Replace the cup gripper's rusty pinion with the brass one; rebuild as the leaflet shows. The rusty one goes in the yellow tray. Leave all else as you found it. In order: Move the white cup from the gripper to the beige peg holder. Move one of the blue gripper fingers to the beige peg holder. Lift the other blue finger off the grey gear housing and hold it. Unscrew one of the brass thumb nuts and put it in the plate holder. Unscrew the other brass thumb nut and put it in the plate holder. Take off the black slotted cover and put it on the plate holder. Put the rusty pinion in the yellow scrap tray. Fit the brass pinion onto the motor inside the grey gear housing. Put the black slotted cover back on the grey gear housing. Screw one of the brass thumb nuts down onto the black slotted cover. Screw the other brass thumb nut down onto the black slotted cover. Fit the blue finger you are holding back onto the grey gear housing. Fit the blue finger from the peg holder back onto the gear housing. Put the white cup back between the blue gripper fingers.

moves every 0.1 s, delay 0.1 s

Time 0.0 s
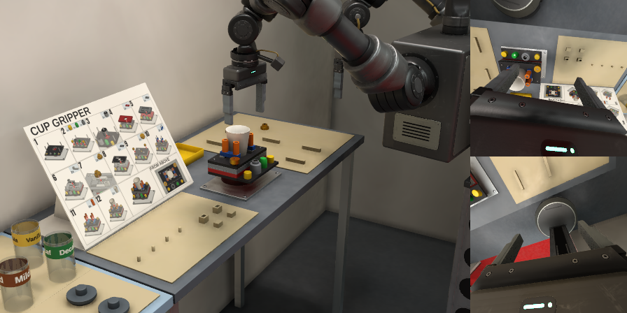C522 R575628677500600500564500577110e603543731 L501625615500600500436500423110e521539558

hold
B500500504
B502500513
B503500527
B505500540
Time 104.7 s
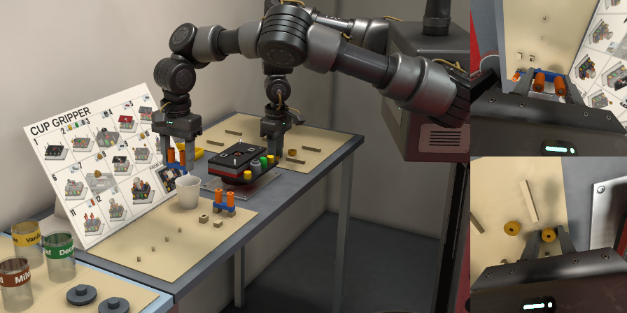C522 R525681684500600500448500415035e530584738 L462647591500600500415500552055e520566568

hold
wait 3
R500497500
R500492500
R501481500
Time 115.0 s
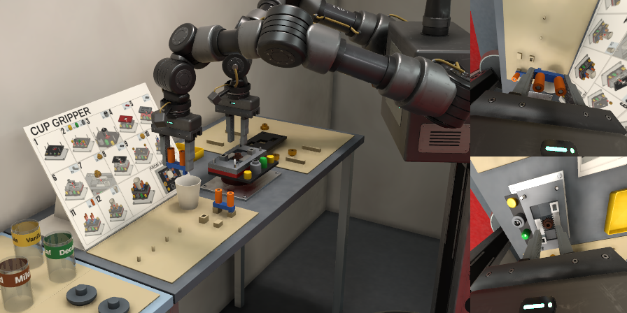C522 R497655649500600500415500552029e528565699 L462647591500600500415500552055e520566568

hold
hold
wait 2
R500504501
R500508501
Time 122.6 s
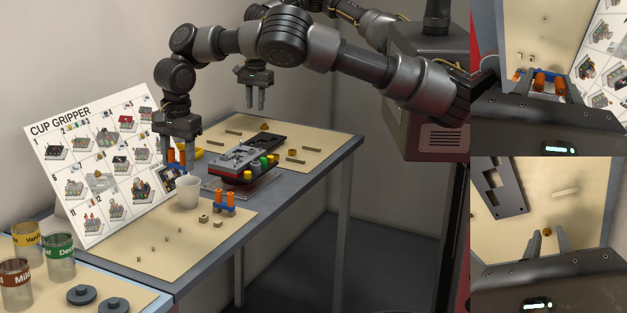C522 R514662747500600500414500552030e562573774 L462647591500600500415500552055e520566568

R518517517e516510513
R508519507e505510506
R502516502e500509503
R500509500e497506500
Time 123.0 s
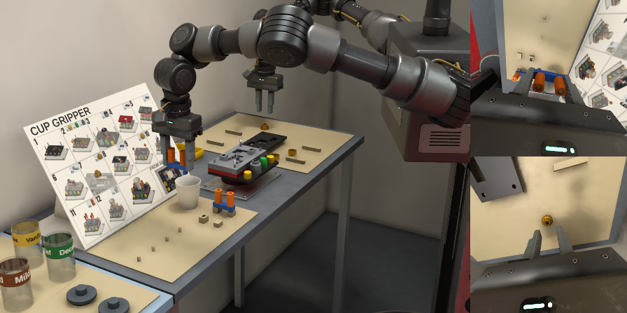C522 R521668753500600500414500552030e570577781 L462647591500600500415500552055e520566568

Re499501500
hold
hold
hold
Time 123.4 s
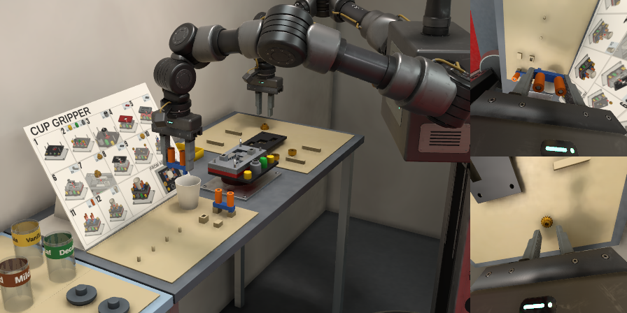C522 R521670753500600500414500552030e569578781 L462647591500600500415500552055e520566568

R500503498500503500500
R500508497500505500500
R501516497500506500500
R501521498500505500500
R500519499
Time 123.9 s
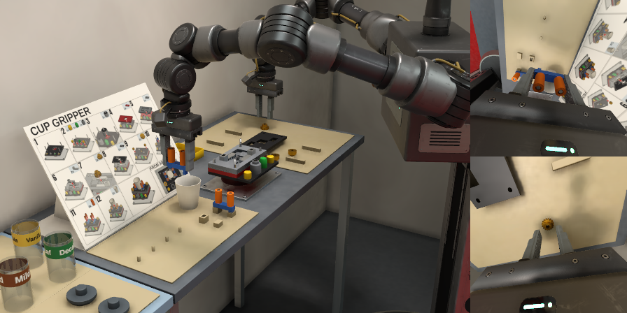C522 R521673752501600500417500556030e568580781 L462647591500600500415500552055e520566568

R500514499
hold
hold
R501500500
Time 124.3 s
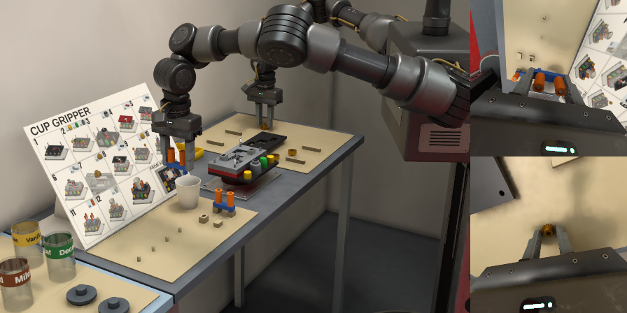C522 R521679752501600500419500558030e567583781 L462647591500600500415500552055e520566568

R501500500500500500480
R500500500
R500500500
hold
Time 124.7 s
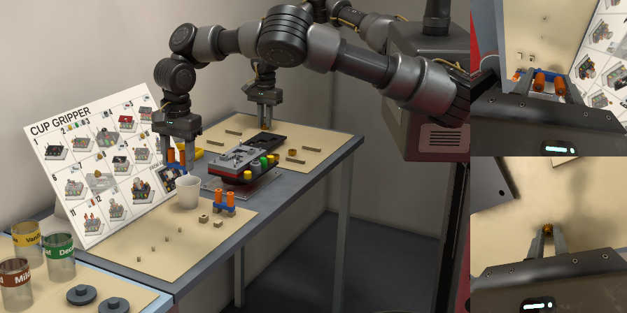C522 R521679752501600500419500558016e567583781 L462647591500600500415500552055e520566568

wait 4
R500494500
R500487498
R498477492
R496470484
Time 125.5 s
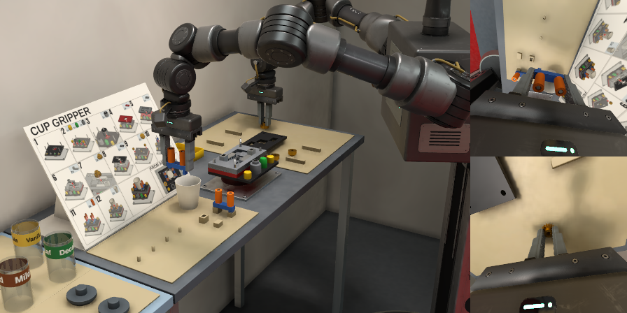C522 R521677752501600500419500558016e567582781 L462647591500600500415500552055e520566568

R493472469500499500500
R490478456
R488484447
R487487444500499500500
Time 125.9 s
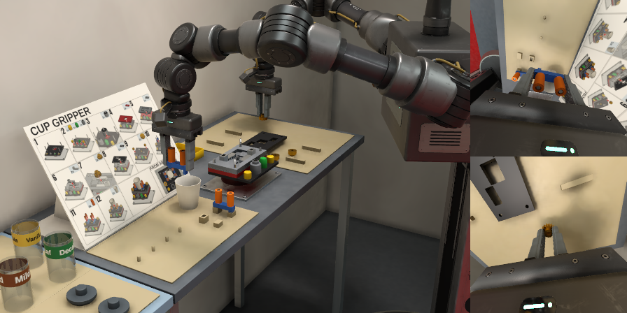C522 R518667741500600500418500558016e563576776 L462647591500600500415500552055e520566568

R487489443e466487464
R487489443499498500500e468487462
R487488443e470488460
R487488443e471490457
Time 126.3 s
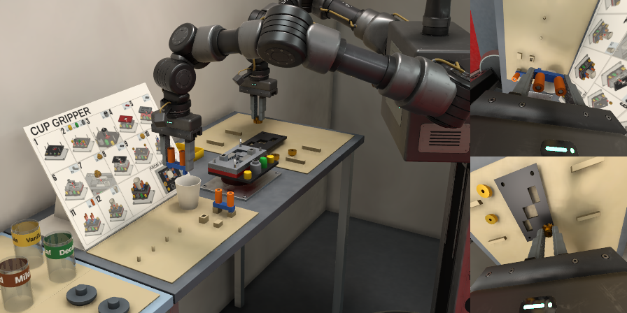C522 R513662718500600501417500556016e549571762 L462647591500600500415500552055e520566568

R486489443500499500500e473490455
R487489443e475491453
R487488443500499500500e478492452
R487488443499499500500e480493451
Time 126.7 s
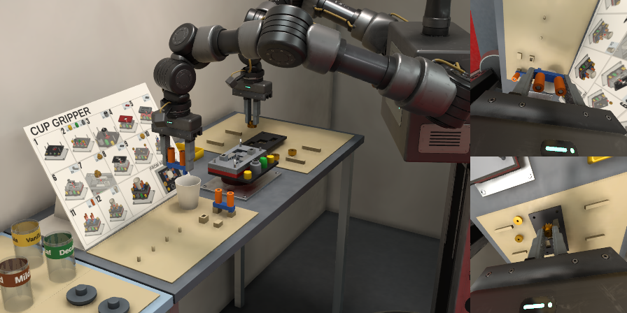C522 R508657696500600501417500555016e538567744 L462647591500600500415500552055e520566568

R487489443499498500500e484491449
R487489443e489486445
R487488443e492486443
R487488444500499501500
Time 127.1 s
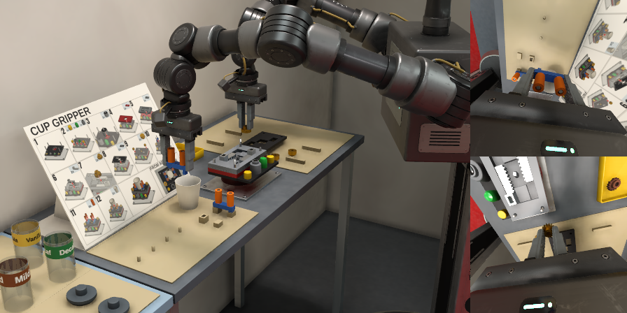C522 R503653673501600500416501554016e532563724 L462647591500600500415500552055e520566568

R488495450
R490503458500499500500
R493516471
R496525484
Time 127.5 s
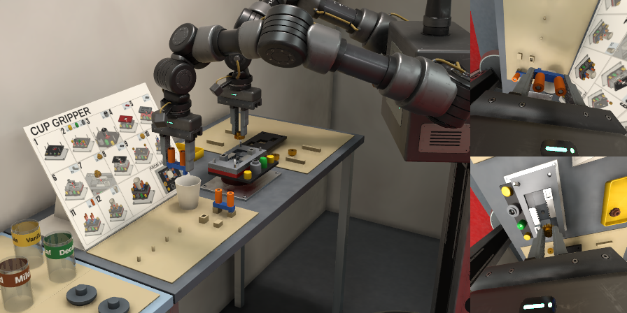C522 R498651653501600500415500553016e529563703 L462647590500600500415500552055e520566568

R499525494
R500518498
R501509500
hold
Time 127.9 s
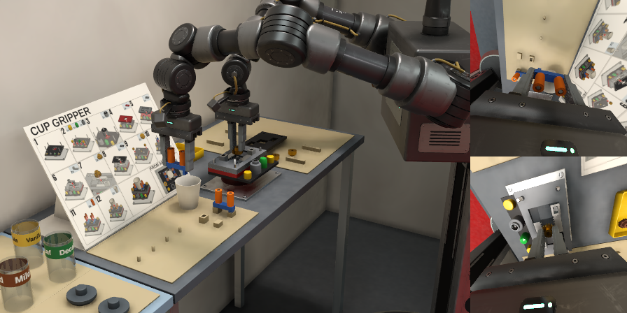C522 R497660648501600500415501552016e527569698 L462647591500600500415500552055e520566568

hold
R500500501
hold
hold
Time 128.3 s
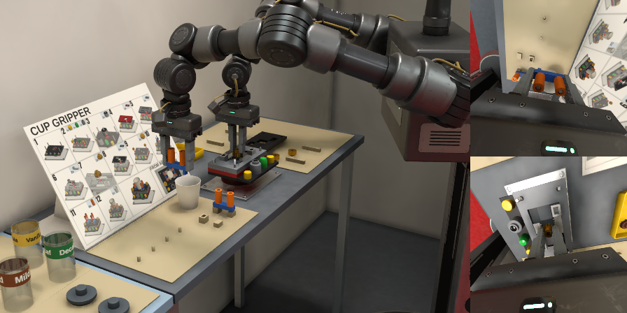C522 R497660648501600500415500552016e527570698 L462647591500600500415500552055e520566568

hold
hold
R500500500500499501500
R500501500
R500502501
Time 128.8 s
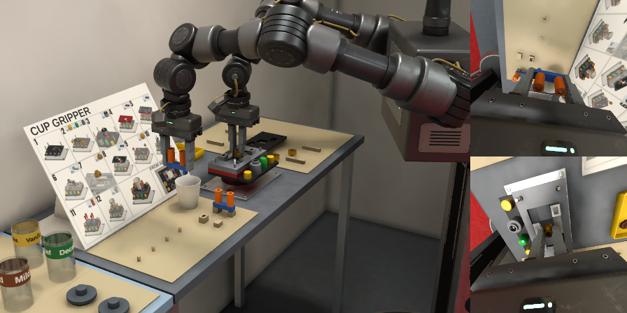C522 R497661649500600500414500552016e527570699 L462647591500600500415500552055e520566568

R500504501
R500505500
R500506500
R500500500
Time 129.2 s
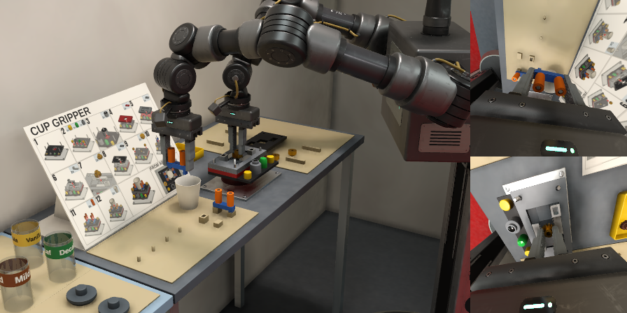C522 R497662649500600500414500552016e526570699 L462647591500600500415500552055e520566568

hold
hold
hold
hold
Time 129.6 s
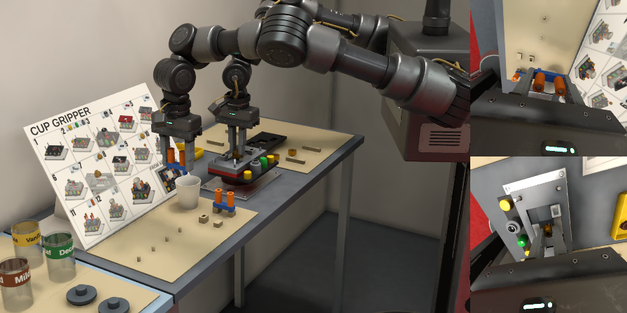C522 R497662649500600500414500552016e526571699 L462647591500600500415500552055e520566568

hold
R500501500
hold
hold
R499501501
R499501500
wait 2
R500501499
hold
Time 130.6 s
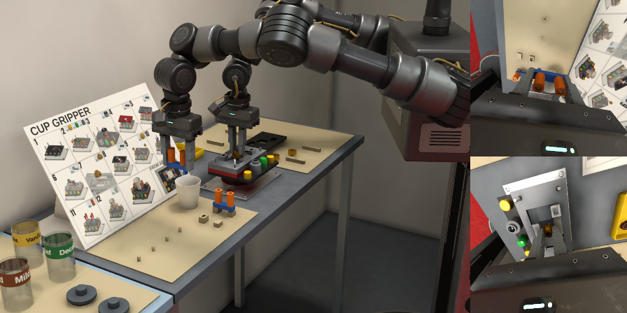C522 R497662649500600500414500552016e526571699 L462647591500600500415500552055e520566568

R501501499
hold
R501501500
R501501501
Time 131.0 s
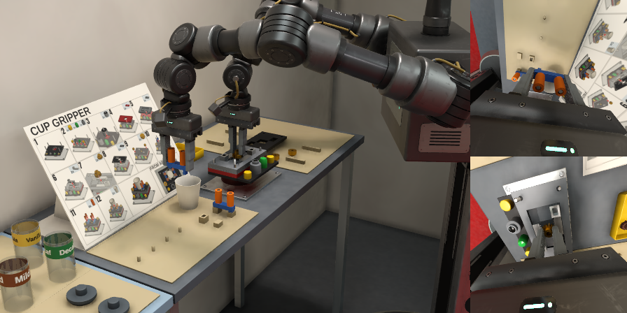C522 R497662648500600500414500552016e526571699 L462647591500600500415500552055e520566568

R501501502
R500501502
hold
R499501501
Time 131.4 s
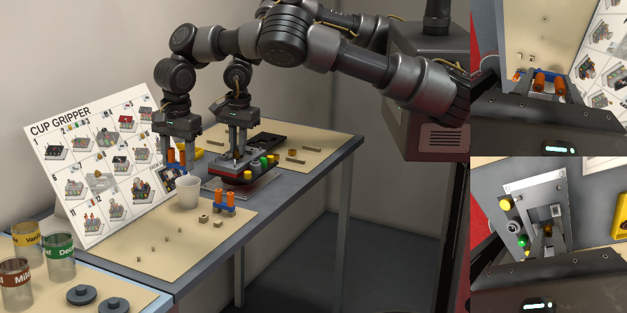C522 R497662649500600500414500552016e526571699 L462647591500600500415500552055e520566568

hold
R499501500
hold
R500501500
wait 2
R500501500
R500502500
hold
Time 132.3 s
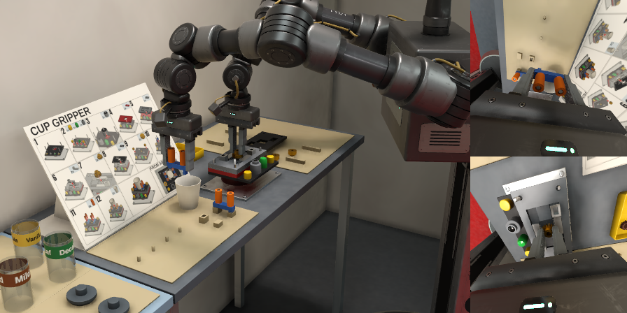C522 R497662649500600500414500552016e526571699 L462647591500600500415500552055e520566568

R500504500
R500506500
R500500500
hold
hold
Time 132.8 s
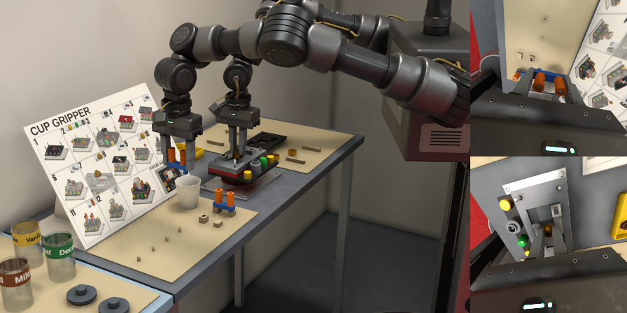C522 R497662649500600500414500552016e526571699 L462647591500600500415500552055e520566568

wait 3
R500501500
R500502500
R499502501
R498502502
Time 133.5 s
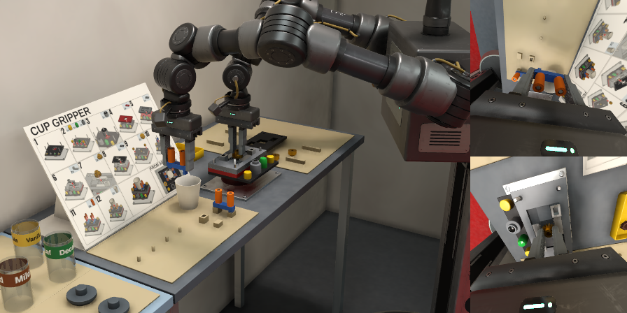C522 R497662649500600500414500552016e526571699 L462647591500600500415500552055e520566568

R498502501
R498502500
R498502499
R499502498
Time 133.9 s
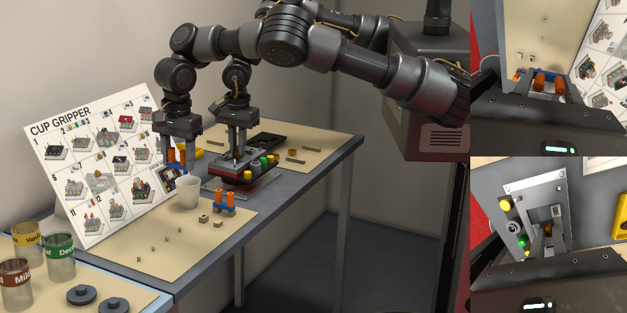C522 R497662649500600500414500552016e526571699 L462647591500600500415500552055e520566568

R500502498
R501502499
R502502500
R502502501
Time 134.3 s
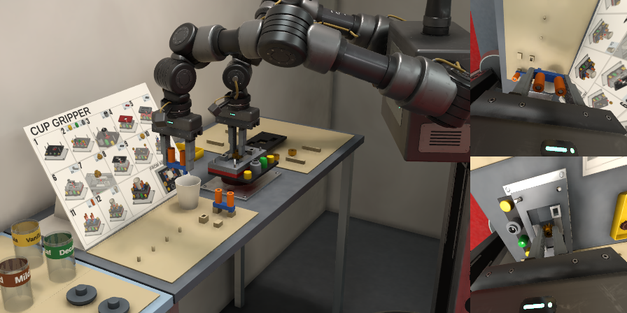C522 R497662648500600501415499552016e526571698 L462647591500600500415500552055e520566568

R502502502
R501502503
R500502503
R499501503
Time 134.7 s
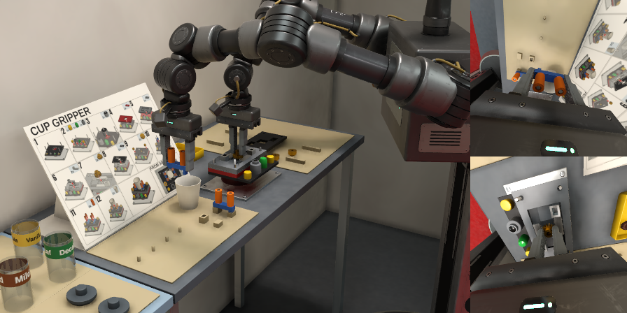C522 R498662649500600500414500552016e526571699 L462647591500600500415500552055e520566568

R498500502
R497499501
R498500500
R500500499
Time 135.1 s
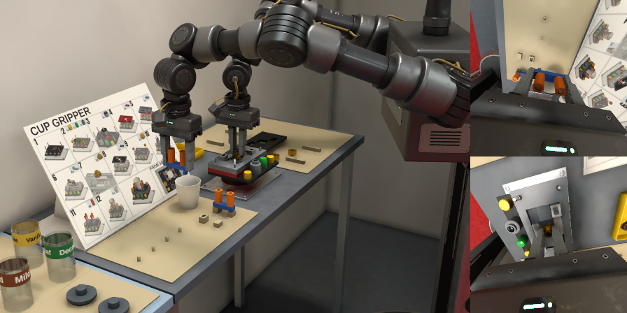C522 R497662649500600500414500552016e526571699 L462647590500600500415500552055e520566568

hold
R500499500
hold
hold
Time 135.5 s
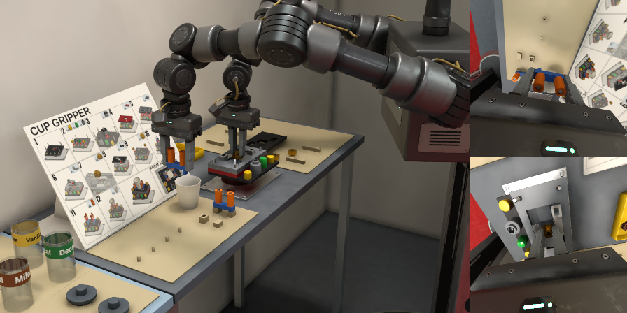C522 R497662649500600500414500552016e526571699 L462647591500600500415500552055e520566568

hold
R500500500
R500501500
R500502500
R500503500
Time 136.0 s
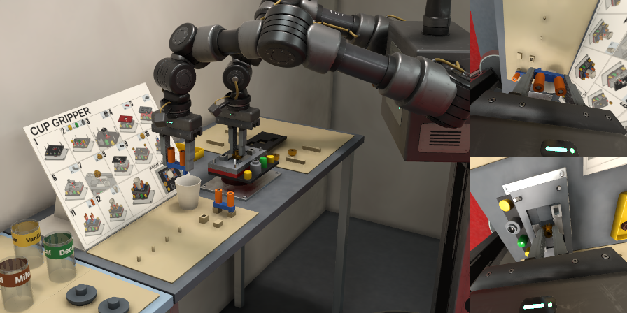C522 R497662649500600500414500552016e526571699 L462647591500600500415500552055e520566568

R500504500
R500504500
R500503500
hold
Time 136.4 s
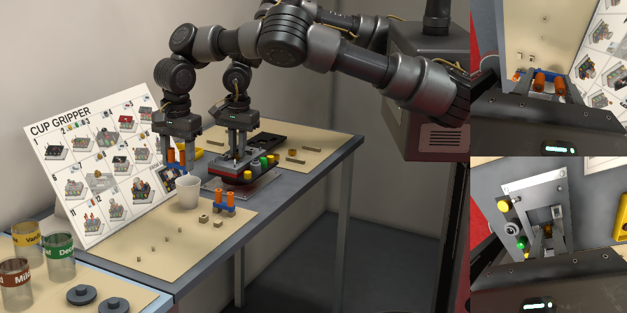C522 R497664649500600500414500552016e526572699 L462647591500600500415500552055e520566568

hold
R500501500500500500512
hold
hold
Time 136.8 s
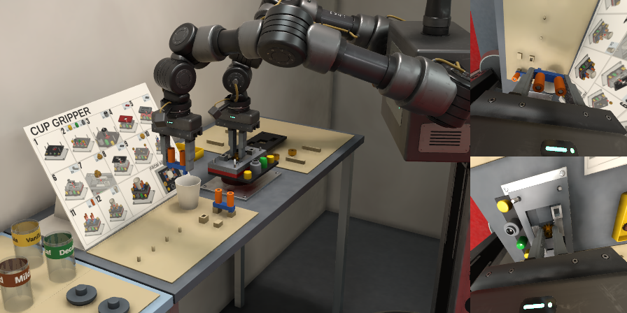C522 R497664649500600500414500552028e526573699 L462647591500600500415500552055e520566568

hold
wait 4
R500497500
R500491500
R500480501
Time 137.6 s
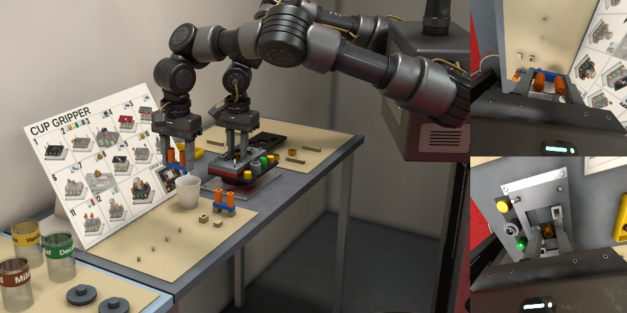C522 R497664649500600500414500552028e526573699 L462647591500600500415500552055e520566568

R501468501
R503464506
R505469514
R509481527500500500540e508482528
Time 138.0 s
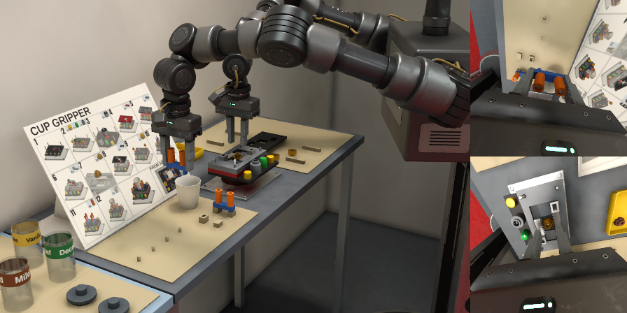C522 R497653649500600500414500552028e528566700 L462647591500600500415500552055e520566568

R513495539500500499540
R516506549500500499540
R518512553500500500540
R519513555500500500540
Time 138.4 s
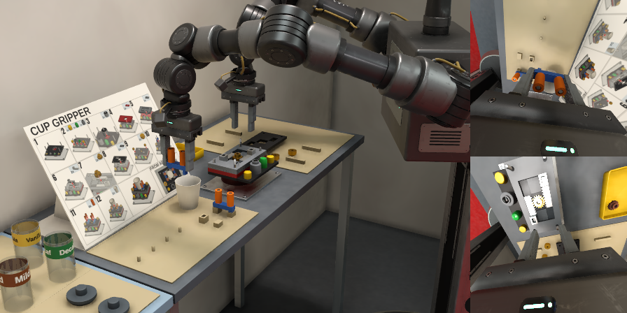C522 R502650663500600500414500552048e531562715 L462647591500600500415500552055e520566568

R519513555500500500540e515504553
R519513555
R519513555
R518514555
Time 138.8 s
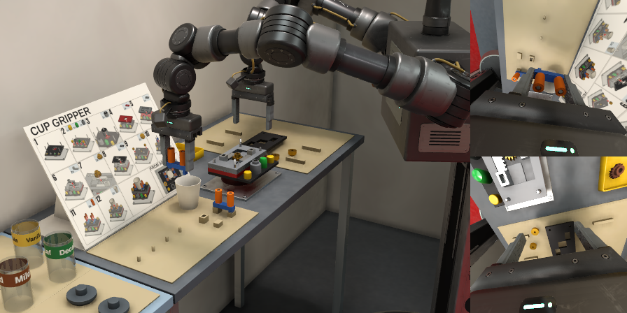C522 R509655685499600500414500552102e536564737 L462647591500600500415500552055e520566568

R518515554
R515519545e520512537
R511524531
R506524516
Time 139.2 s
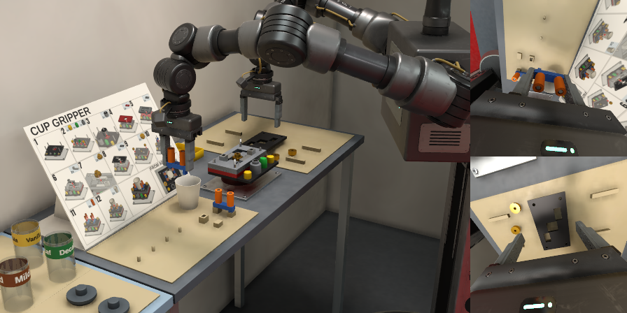C522 R516661706500600500414500552102e545569755 L462647591500600500415500552055e520566568

R502520506
R500513501
R500506500
hold
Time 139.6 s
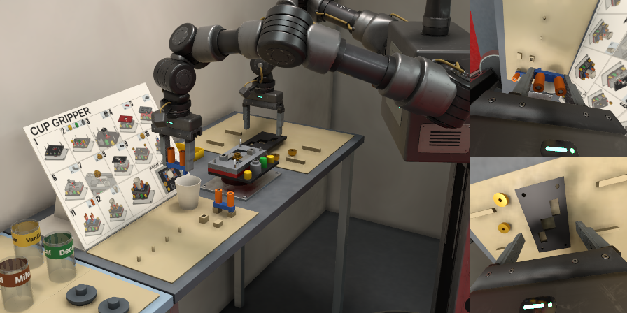C522 R517669710500600500414500552102e545574758 L462647591500600500415500552055e520566568

hold
hold
hold
R500503500
R500507500
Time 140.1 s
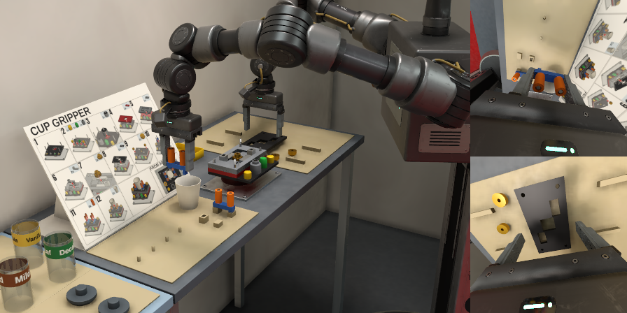C522 R517670710500600500414500552102e545575758 L462647591500600500415500552055e520566568

R500515500500501499500
R500519499
R500518499500500500500
R500512500
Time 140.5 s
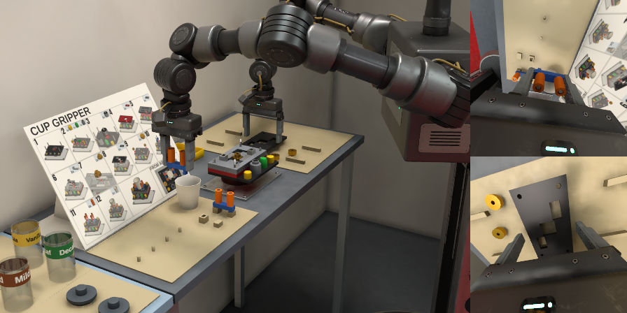C522 R517677710501600500415500552102e543579758 L462647591500600500415500552055e520566568

hold
hold
R500500500
R500500500500500500480
hold
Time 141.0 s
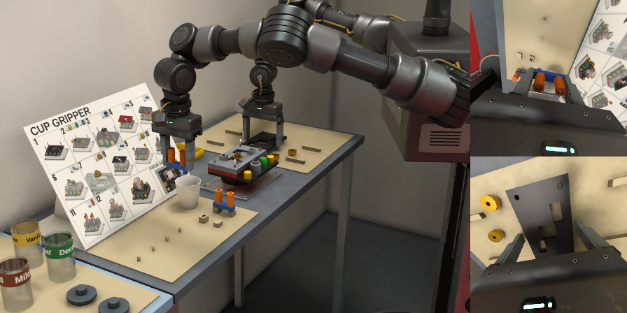C522 R517678710500600500415500552102e543580758 L462647591500600500415500552055e520566568

hold
hold
hold
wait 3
R500494500
